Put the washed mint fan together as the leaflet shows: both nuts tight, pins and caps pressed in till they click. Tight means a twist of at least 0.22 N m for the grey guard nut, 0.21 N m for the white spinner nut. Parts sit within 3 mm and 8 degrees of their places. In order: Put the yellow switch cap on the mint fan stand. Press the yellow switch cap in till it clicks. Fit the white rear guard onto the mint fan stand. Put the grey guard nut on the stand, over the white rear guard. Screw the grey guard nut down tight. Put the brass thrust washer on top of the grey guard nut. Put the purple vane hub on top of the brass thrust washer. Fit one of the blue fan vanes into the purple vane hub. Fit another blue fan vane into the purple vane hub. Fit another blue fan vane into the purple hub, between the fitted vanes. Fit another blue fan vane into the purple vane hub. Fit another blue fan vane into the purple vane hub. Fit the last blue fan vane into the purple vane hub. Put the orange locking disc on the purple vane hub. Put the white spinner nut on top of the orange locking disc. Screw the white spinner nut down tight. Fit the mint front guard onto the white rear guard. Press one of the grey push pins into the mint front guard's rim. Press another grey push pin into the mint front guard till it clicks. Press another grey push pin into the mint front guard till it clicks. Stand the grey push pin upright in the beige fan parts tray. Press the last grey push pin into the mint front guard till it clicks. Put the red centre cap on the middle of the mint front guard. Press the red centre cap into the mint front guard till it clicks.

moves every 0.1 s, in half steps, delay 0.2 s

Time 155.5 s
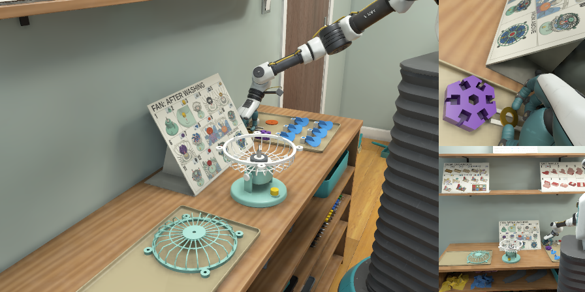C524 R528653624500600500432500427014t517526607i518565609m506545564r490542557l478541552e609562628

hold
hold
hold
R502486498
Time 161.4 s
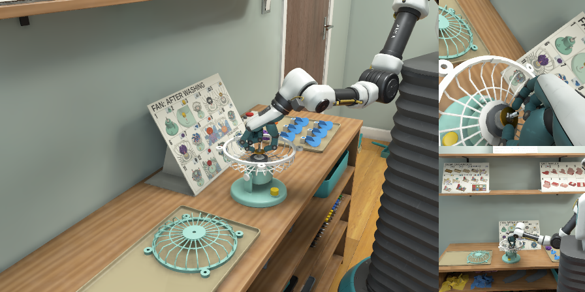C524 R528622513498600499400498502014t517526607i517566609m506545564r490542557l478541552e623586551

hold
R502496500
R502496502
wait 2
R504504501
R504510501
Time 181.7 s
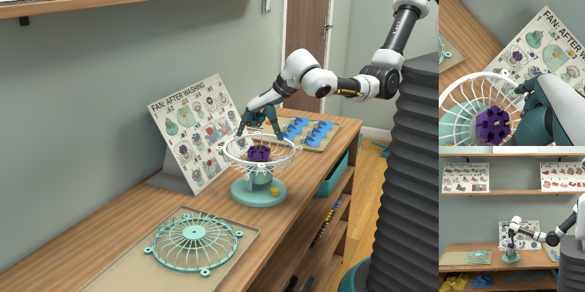C524 R528608514500600500405500531068t515490623i515603625m506543574r490540566l479539560e619581544

R512494608502510502500i500490499
R514496621502512502500i500490499
R513498625502516502500t500502498i500488500
R513506625502524502500t500508499i500487500
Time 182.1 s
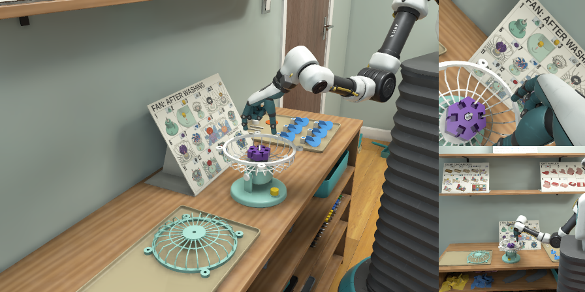C524 R529608532499600500407499536045t515505626i516586625m506543574r490540566l479539560e621588560

R512512627502530502500t500510499i500488500
R513518625502536502500t500511500i500489500
R513522625502540502500t500511500i500489500
R513526625504542501500t500510500i500491500
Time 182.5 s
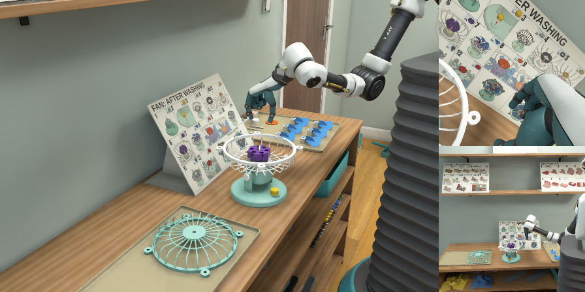C524 R532611562497600502417496556027t515514624i516569625m506543574r490540566l479539560e622590583

R511526622504542501500t500510500i500495500
R511524622502540500500t500510500i500497500
R513524625502540500500t500510500
R513524625502538500500t501508498i502489497m500500499r500500499l500500499
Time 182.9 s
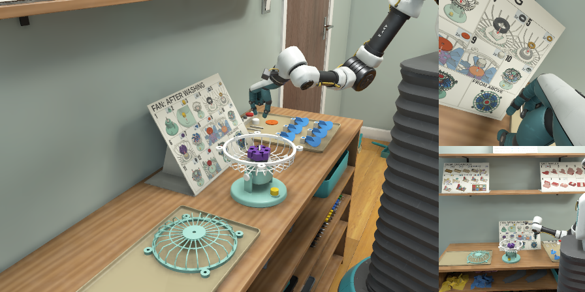C524 R534616585497600504434495575011t515525624i516560625m506543574r490540566l479539560e622585606

R513524625502536500500t500503500i500499500m500500501r500500501l501500500
R511524622502534500500t500508498i501493498m500500499r500500499l500500499
R511524624504534501500t501517494i502486493m500500497r500500497l500501498
R511524624502534500500t499499501i499505501m500500501r500500501l500500501
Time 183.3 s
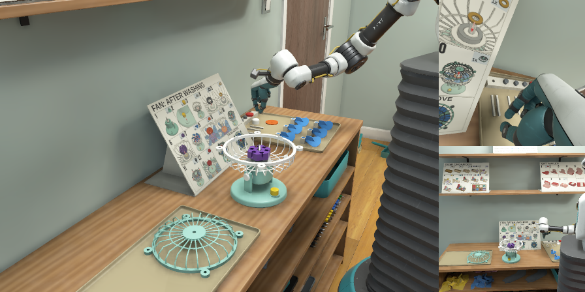C524 R537622611498600505457494590000t516534624i517555625m506543574r490540566l479539559e621572627

R513522623502534500500m500500502r500500502
R511522622502534500500l500500501
R512522618502532500500
R510520608502528500500
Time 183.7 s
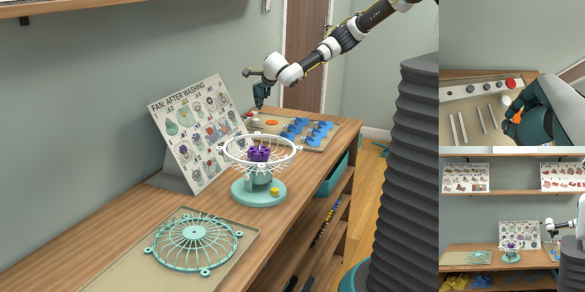C524 R540628638499600507480493598000t515536624i516558625m506543574r490540566l479539560e619559638

R509516591502524500500
R507510569502520500500
R507504546502514500500
R506500522
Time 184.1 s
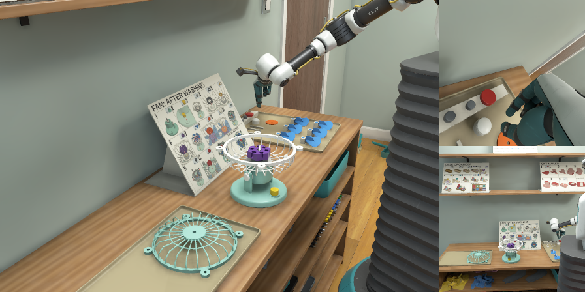C524 R541633660500600508500492600002t514535624i516559625m506543575r490540566l478539559e617556639

hold
hold
R501496496
hold
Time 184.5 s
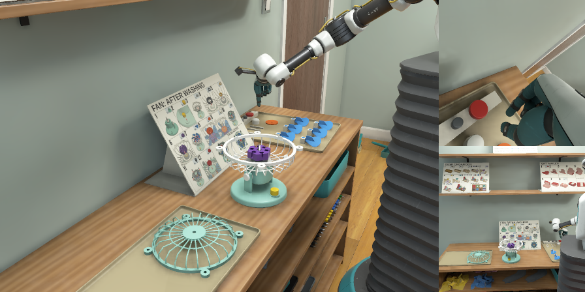C524 R542634664500600508504492600002t514535624i516559625m506543575r490540566l478539559e617556639

hold
R502496498
hold
B501501499
B506505496
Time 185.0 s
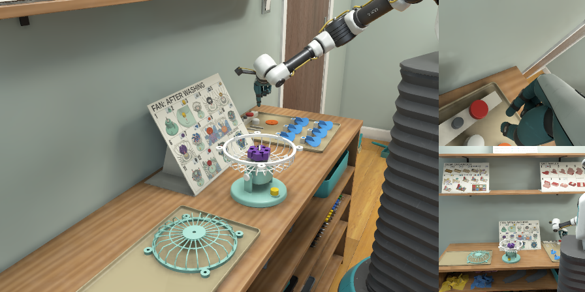C524 R542634664500600508504492600002t514535624i516559625m506543575r490540566l478539559e617557639

B512510491
B519515486
B526520481
B532525477
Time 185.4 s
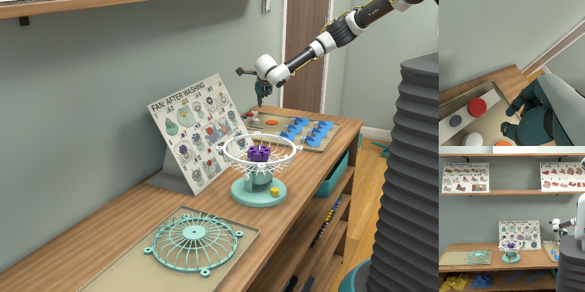C524 R544634662501600508507492599002t514535624i516559625m506543575r490540566l478539559e618557635

B537529474
B542532470
B546535466
B550538463
